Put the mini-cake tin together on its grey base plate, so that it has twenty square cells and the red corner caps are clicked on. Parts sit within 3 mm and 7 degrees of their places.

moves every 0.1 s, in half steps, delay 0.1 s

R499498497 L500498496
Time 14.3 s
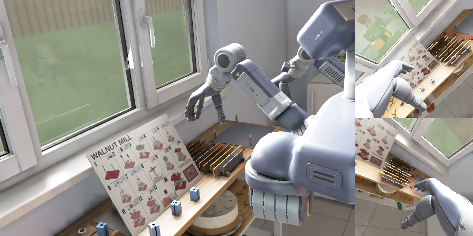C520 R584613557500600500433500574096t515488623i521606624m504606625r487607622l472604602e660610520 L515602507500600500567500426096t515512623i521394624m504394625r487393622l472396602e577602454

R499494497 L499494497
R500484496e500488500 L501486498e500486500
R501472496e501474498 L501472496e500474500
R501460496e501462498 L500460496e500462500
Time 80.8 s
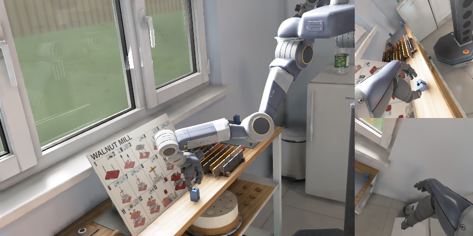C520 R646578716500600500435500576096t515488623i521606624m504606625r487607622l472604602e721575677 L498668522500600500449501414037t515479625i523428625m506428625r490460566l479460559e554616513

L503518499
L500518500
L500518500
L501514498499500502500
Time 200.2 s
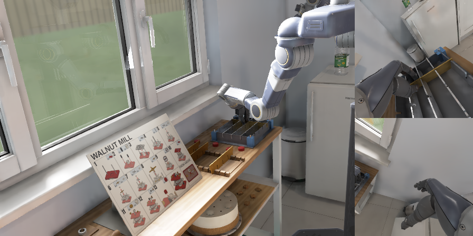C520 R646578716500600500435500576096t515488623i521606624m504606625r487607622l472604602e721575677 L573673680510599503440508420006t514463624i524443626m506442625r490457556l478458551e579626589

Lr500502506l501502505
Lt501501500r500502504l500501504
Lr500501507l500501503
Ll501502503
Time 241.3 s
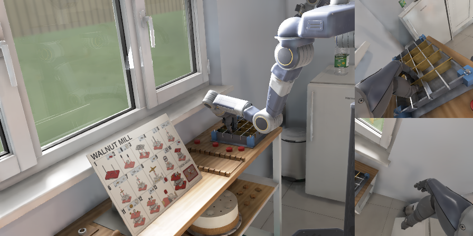C520 R646578716500600500435500576096t515488623i521606624m504606625r487607622l472604602e721575677 L552673651507600502439506421007t515464625i524442625m507442625r490460563l479461557e578633574

L499488497r500500501
L500476496
L500462496
L498456493500496500500t500504500i500496500m500496500
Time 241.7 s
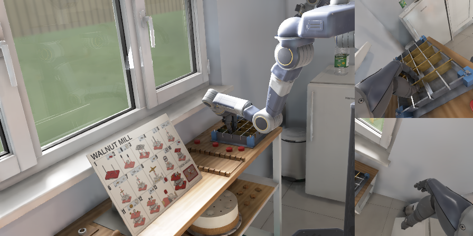C520 R646578716500600500435500576096t515488623i521606624m504606625r487607622l472604602e721575677 L552670651507600502439506421007t515464625i524442625m507442625r490460566l478461559e578633575

L498470484498486499500t500513500i500487500m500488500
L495488474498478499500t500515500i500485500m500486500
L492496467499472502500
L491498462499466502500
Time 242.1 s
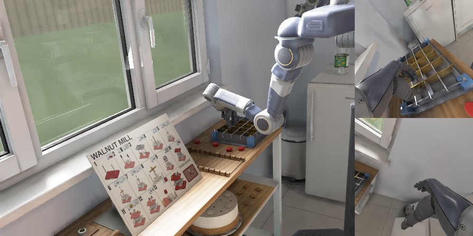C520 R646578716500600500435500576096t515488623i521606624m504606625r487607622l472604602e721575677 L551664648507600502447506416027t515474625i524432625m507432625r490460566l478461559e580634572

L492500460497464501500
L490500460497464501500
L490500460497464501500
L490500460497464501500
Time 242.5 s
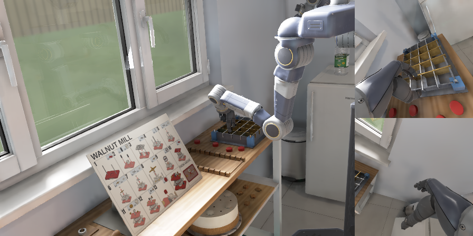C520 R646578716500600500435500576096t515488623i521606624m504606625r487607622l472604602e721575677 L549664640505600503471504404038t515479625i524427625m507427625r490460566l478461559e587638563

L491498462499466504500
L491498462499466504500
L492500460497464501500
L490500460497464501500
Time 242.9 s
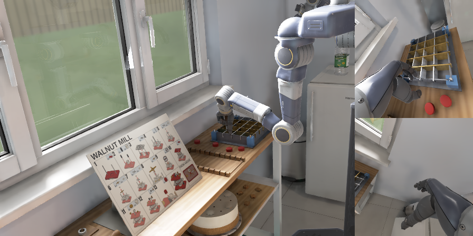C520 R646578716500600500435500576096t515488623i521606624m504606625r487607622l472604602e721575677 L547663631502600502498502400038t515480625i524427625m507427625r490460566l478461559e593640555

L490500460497464501500
L490500460499464502500
L491500462499468502500
L492502467497472501500
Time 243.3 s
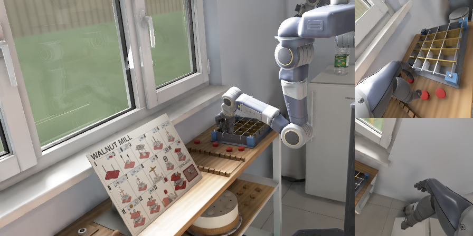C520 R646578716500600500435500576096t515488623i521606624m504606625r487607622l472604602e721575677 L544663623501600501526501404038t515480625i524427625m507427625r490460566l478461559e600640546

L494510476497478501500
L497520486499488502500
L498532493499494502500
L500538496
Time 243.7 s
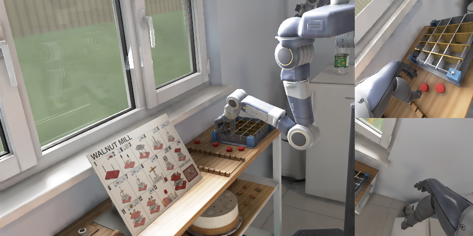C520 R646578716500600500435500576096t515488623i521606624m504606625r487607622l472604602e721575677 L543666618500600500542500409038t515480625i524427625m507427625r490460566l478461559e603639541

L501532498
L501522498
hold
L501502498
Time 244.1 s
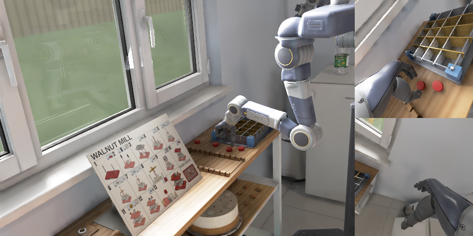C520 R646578716500600500435500576096t515488623i521606624m504606625r487607622l472604602e721575677 L543673618500600500543500410038t515480625i524427625m507427625r490460566l478461559e605639539

hold
hold
L501502498
L501508498
L501514498
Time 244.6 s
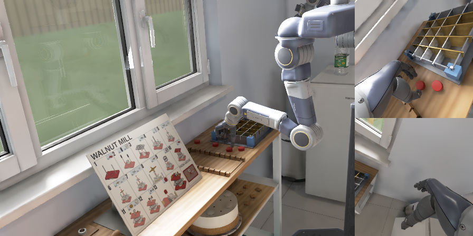C520 R646578716500600500435500576096t515488623i521606624m504606625r487607622l472604602e721575677 L543673618500600500543500410038t515480625i524427625m507427625r490460566l478461559e605639539

L501518498
L499520497
L499522497
L499516497
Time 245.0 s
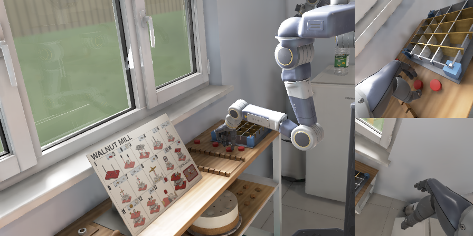C520 R646578716500600500435500576096t515488623i521606624m504606625r487607622l472604602e721575677 L543677618500600500543500410038t515480625i524427625m507427625r490460566l478461559e605638539

L501510496
hold
hold
hold
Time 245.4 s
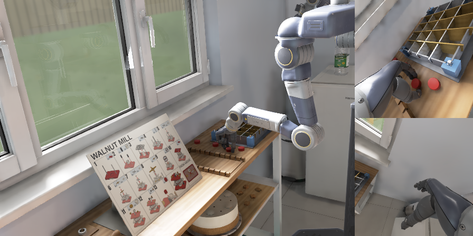C520 R646578716500600500435500576096t515488623i521606624m504606625r487607622l472604602e721575677 L543680618500600500543500410038t515480625i524427625m507427625r490460566l478461559e605638538

Lt500494500i500505500m500504500
hold
Lt500494500i500505500m500504500
Lt500495500i500505500m500505500
Lt500495500i500505500
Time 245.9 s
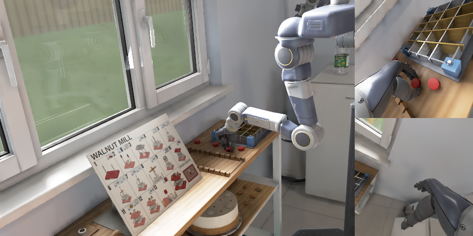C520 R646578716500600500435500576096t515488623i521606624m504606625r487607622l472604602e721575677 L543680618500600500543500410027t515474625i524432625m507431625r490460566l478461559e605638538

Lt500500499i500505500m500505500
Lt500496499i500501500m499501500
Lt501490498i499503499m499502499r500499498l501499498
Lt501484496i499504498m499503498r500500497
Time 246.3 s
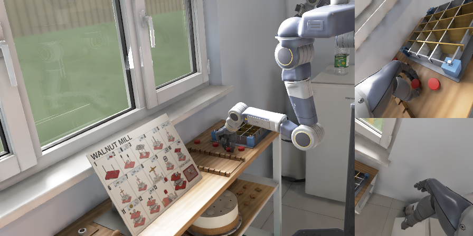C520 R646578716500600500435500576096t515488623i521606624m504606625r487607622l472604602e721575677 L543680618500600500543500410025t515474625i524435626m506434626r490460566l478461559e605638538

Li499506498m500505498l501499497
Li499507498m500507498r500500497
Li499508498r500500497l500500498
Ll500500498
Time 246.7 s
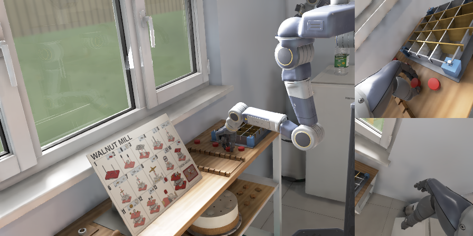C520 R646578716500600500435500576096t515488623i521606624m504606625r487607622l472604602e721575677 L543680618500600500543500410022t515470624i524434625m506433625r490460562l479460556e605638538

Lt501488497r500500497l500500498
hold
L501496498r500499497l500499498
L501490498
L502478507
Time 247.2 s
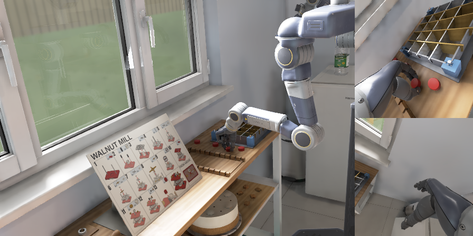C520 R646578716500600500435500576096t515488623i521606624m504606625r487607622l472604602e721575677 L543680618500600500543500410022t515471624i524435625m506434625r490460559l479460554e605638538

L505464521r499499498l500499498
L510452540
L517446560501498498500
L522450575501496498500r500498499
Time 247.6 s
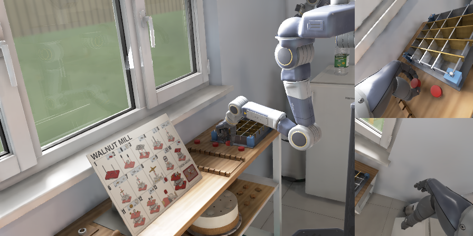C520 R646578716500600500435500576096t515488623i521606624m504606625r487607622l472604602e721575677 L544672623500600500543500410022t515471624i524435625m506434625r490458556l478458551e603639541

L523454584500496500500
L524466587
L525478585500498500500
L523488584500496500500
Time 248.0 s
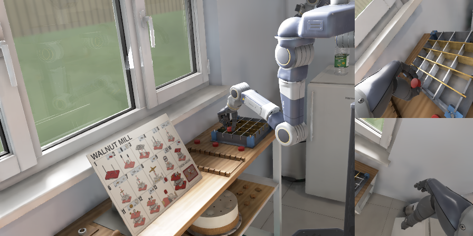C520 R646578716500600500435500576096t515488623i521606624m504606625r487607622l472604602e721575677 L549663641500600500545500411022t515471624i524435625m506434625r490457556l478458551e594640554

L523494584502496501500
L525498585502496501500
L525500585
L523498584502498501500e494478571
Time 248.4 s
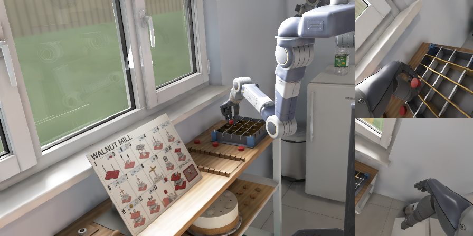C520 R646578716500600500435500576096t515488623i521606624m504606625r487607622l472604602e721575677 L555661661500600500548500412022t515471624i524435625m506434625r490457555l478458551e589637568

L523498584502496501500
L525502585
L523508584502498501500
L522508582502496501500
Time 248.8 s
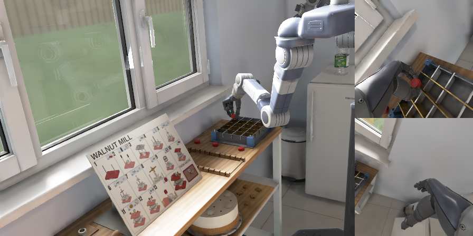C520 R646578716500600500435500576096t515488623i521606624m504606625r487607622l472604602e721575677 L560662681500600500550500413022t515471624i524435625m506434625r490457555l478458551e587631583

L522504575
L517500560500498500500
L511498539
L505496519
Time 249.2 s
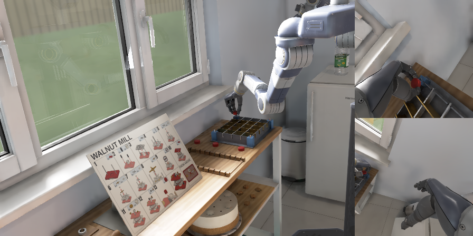C520 R646578716500600500435500576096t515488623i521606624m504606625r487607622l472604602e721575677 L565663698500600499551499414022t515471624i524435625m506434625r490457555l478458551e587622597

hold
L501498498503500499500t500488497m500507497
L500500496
hold
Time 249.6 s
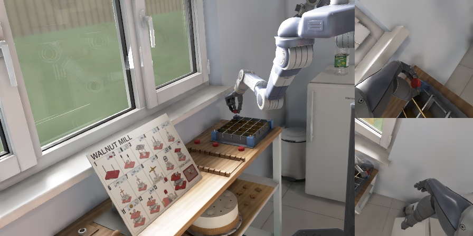C520 R646578716500600500435500576096t515488623i521606624m504606625r487607622l472604602e721575677 L566663701500600500552500414022t515471624i524435625m506434625r490457555l478458551e587620600

L499502497499500502500
L501504496498500506500
L503508497497500507500
L503510497
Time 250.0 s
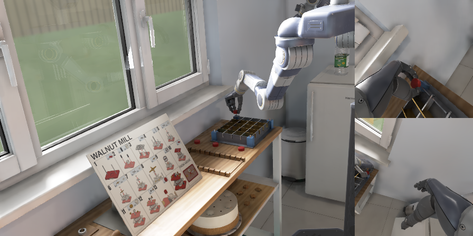C520 R646578716500600500435500576096t515488623i521606624m504606625r487607622l472604602e721575677 L566664700499600499552500414022t515471624i524436625m506434625r490457555l478458551e587620600

L501510498499500502500
L500514496
L500512496
L501508498
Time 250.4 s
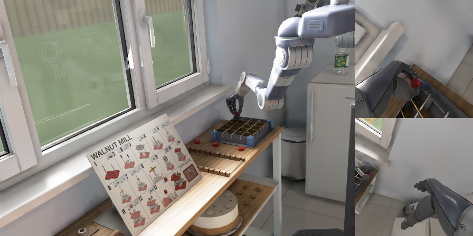C520 R646578716500600500435500576096t515488623i521606624m504606625r487607622l472604602e721575677 L566667700496600498552500414022t515471624i524436625m506434625r490457555l478458551e588620600

L501504498
L500502496
hold
hold
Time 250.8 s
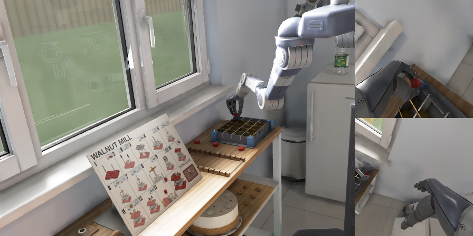C520 R646578716500600500435500576096t515488623i521606624m504606625r487607622l472604602e721575677 L566668700496600498552500414022t514471624i524436625m506434625r490457555l478458551e588620600

L500508496t502485496m500507497
L500514496t502483495i499507498m500508497
L500520496
L500524496t502483495
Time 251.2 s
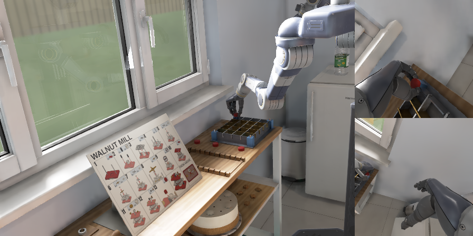C520 R646578716500600500435500576096t515488623i521606624m504606625r487607622l472604602e721575677 L566668701496600499552501414021t514471624i524436625m506435624r490457555l478458551e588620600

hold
hold
L498504493
L498492493
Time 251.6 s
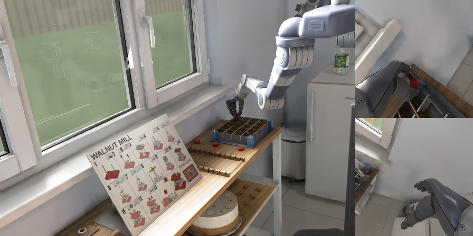C520 R646578716500600500435500576096t515488623i521606624m504606625r487607622l472604602e721575677 L566669701496600499551501414021t514471624i524437625m506435624r490457555l478458551e588619600

L500488496
L500484496
L500484496
hold
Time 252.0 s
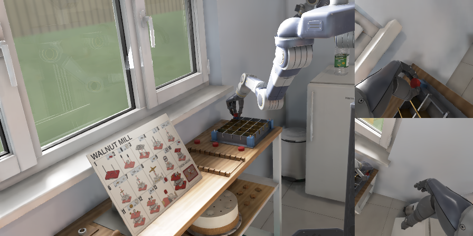C520 R646578717500600500435500576096t515488623i521606624m504606625r487607622l472604602e721575677 L566668700496600497552500414021t515470624i524436625m506433625r490457555l478458551e588620600

Li498508498m500510497
hold
Lt501489497i498507498m500508497
Lt500496499i500502499m500503499
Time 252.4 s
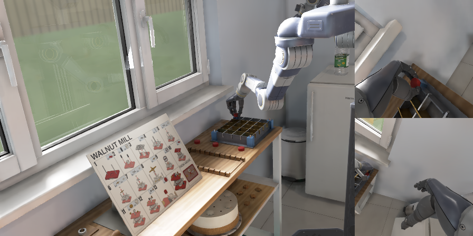C520 R646578716500600500435500576096t515488623i521606624m504606625r487607622l472604602e721575677 L566668700496600497551500414021t515470624i524435626m507433625r490457555l478458551e588620600

Lt500501500i500499500m500499500
Lt500502500i500498500m500498500
Lt500503500i500497500m499497500
Lt500503500i500497500m500496500
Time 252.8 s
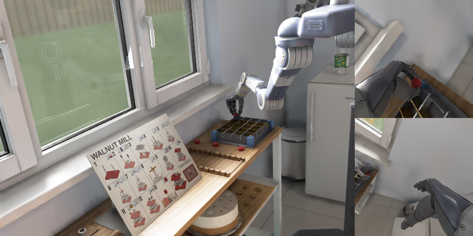C520 R646578716500600500435500576096t515488623i521606624m504606625r487607622l472604602e721575677 L566667700496600498552500414026t515473624i524432626m507431626r490457555l478458551e588620600

Lt500506500i500495500m500496500r500502504l501502502
Lm500499500l501503503
Li499498500r500502507l500501504
Lr500500504l500501503
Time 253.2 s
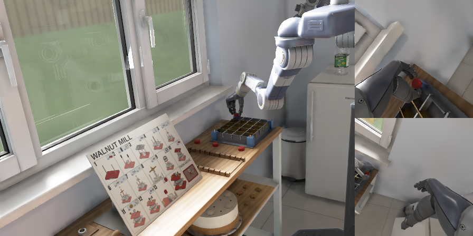C520 R646578716500600500435500576096t515488623i521606624m504606625r487607622l472604602e721575677 L566667700496600498552500414036t515478624i524428626m507427626r490459559l479461553e588620600

Lr500500503l500500502
Lr500500502l500500502
Lr500500502l500500502
Lr500500502
Lr500500502l501500502
L499496497
L499484497r500501501l501500502
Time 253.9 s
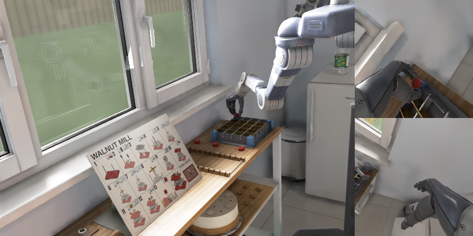C520 R646578716500600500435500576096t515488623i521606624m504606625r487607622l472604602e721575677 L566667700496600498552500414036t515479624i523428626m506428626r490459565l478461558e588620600

L500472496r500501501
L497460490
L492458482500498500500t500501500i500499500m500499500
L477470459500496500500
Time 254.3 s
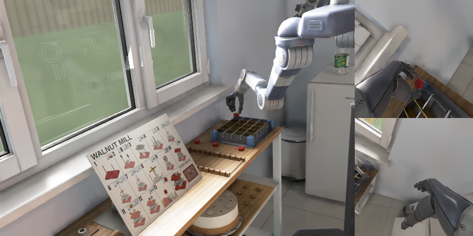C520 R646578716500600500435500576096t515488623i521606624m504606625r487607622l472604602e721575677 L566661700496600498552500414036t515479624i523428626m506428626r490460566l479461560e587620600

L463488436501496498500
L453496417501494498500
L447498406501494498500
L445500403501494498500
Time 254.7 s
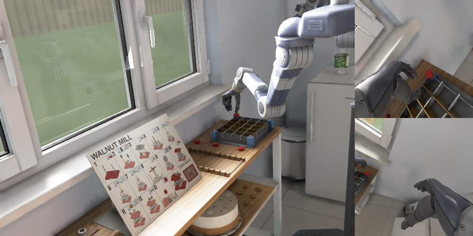C520 R646578716500600500435500576096t515488623i521606624m504606625r487607622l472604602e721575677 L558657687497600499555501416038t515479624i524427626m507427626r490460566l479461560e586627591

L447500404501494498500
L447500406499494497500
L445500405499492497500
L445500403501492498500
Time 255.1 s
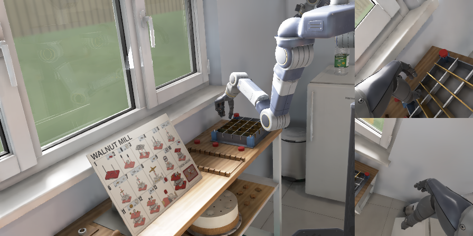C520 R646578716500600500435500576096t515488623i521606624m504606625r487607622l472604602e721575677 L546658666498600499559500419038t515479624i523427626m507427626r490460566l479461560e586634576

L445500403500494500500
L448500409500494500500
L452500415501494498500
L464508434
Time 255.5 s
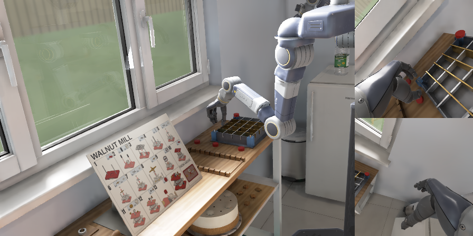C520 R646578716500600500435500576096t515488623i521606624m504606625r487607622l472604602e721575677 L534658646499600500563501422038t515479624i523427626m507427626r490460566l479461560e588638564

L477518459498498499500
L490532481
L496544494
L499550497
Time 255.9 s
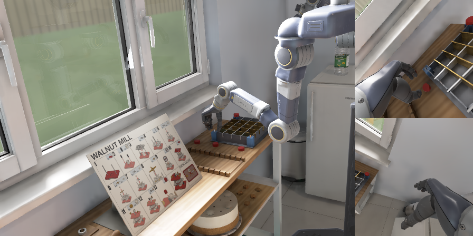C520 R646578716500600500435500576096t515488623i521606624m504606625r487607622l472604602e721575677 L529662636500600500564500423038t515479624i523427626m507427626r490460566l479461560e590639559

L501548498
L501536498
L501522498
L501510498
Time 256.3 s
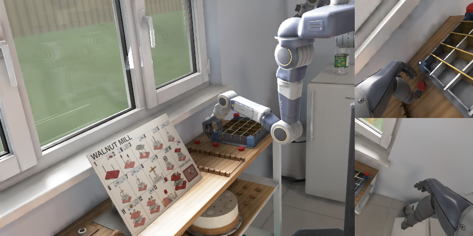C520 R646578716500600500435500576096t515488623i521606624m504606625r487607622l472604602e721575677 L529672636500600499564499423038t515479624i523427626m507427626r490460566l479461560e592639557

hold
hold
hold
L499502497
L499508497
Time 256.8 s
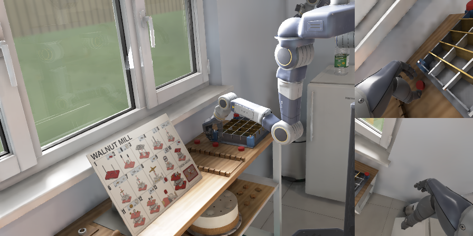C520 R646578716500600500435500576096t515488623i521606624m504606625r487607622l472604602e721575677 L529673636500600499564500423038t515479624i523427626m507427626r490460566l479461560e592640556

L501514498
L501518498
L501520498
L499520497
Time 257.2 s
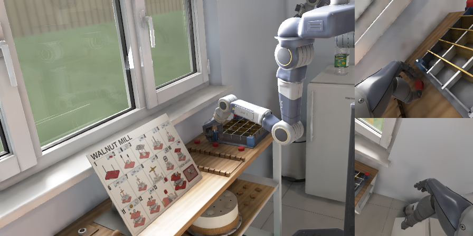C520 R646578716500600500435500576096t515488623i521606624m504606625r487607622l472604602e721575677 L529676636500600499564499423038t515479624i523427626m507427626r490460566l479461560e593640556

L500516496
L499508497
L501504498
hold
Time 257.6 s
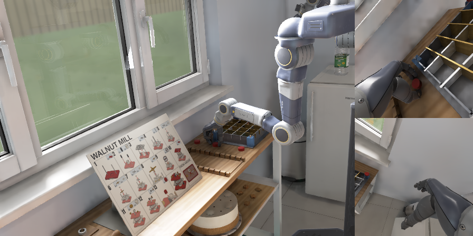C520 R646578716500600500435500576096t515488623i521606624m504606625r487607622l472604602e721575677 L529680636500600499564500423038t515479624i523427626m507427626r490460566l479461560e593640555

hold
Lt500496500i500505500m500505500
Lt500495500i500506500m500506500
Lt500495500i500506500m500506500
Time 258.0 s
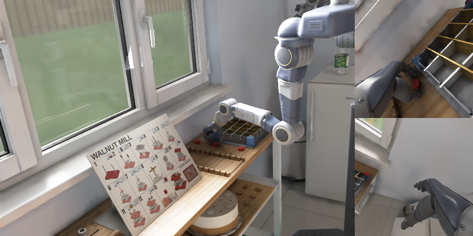C520 R646578716500600500435500576096t515488623i521606624m504606625r487607622l472604602e721575677 L529680636500600499564500423034t515478624i524429626m506429626r490460566l479461560e593640555

Lt500496500i500506500m500506500
Lt500496500i500506500m500506500
Lt500501500i500506500m500506500
Lt500495499i500502499m500502499
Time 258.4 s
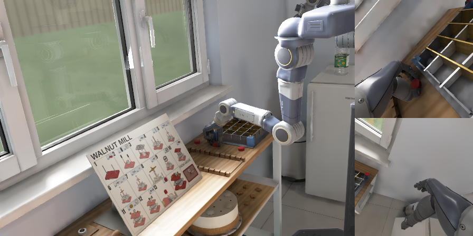C520 R646578716500600500435500576096t515488623i521606624m504606625r487607622l472604602e721575677 L529680636500600499564500423025t515475625i524435626m507435626r490460566l479461560e593640555

Lt501489497i499503498m500503497r500500497l500500498
Lt501483496i499504498m499503497
Lt501486496m499505497r500500497l501500497
Lt501487497i499507498m500506498r500500497l501500497
